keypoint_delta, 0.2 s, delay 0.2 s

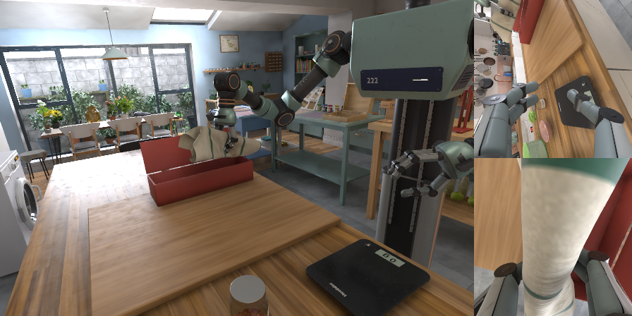R -63 267 917, -11 99 -12, -75 0 66, 7, tips 0 -11 142, 12 11 145, -12 15 146. L 376 277 579, -83 52 20, 53 85 -2, 44, tips 0 31 146, 12 -30 147, -12 -30 147. Base. Camera 463, -2 31 95, 100 6 0

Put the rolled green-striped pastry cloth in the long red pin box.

R446505539503504523521504521t500512495i500489496m500485494 L500500500t500500500i500500500m500500500 B500500500
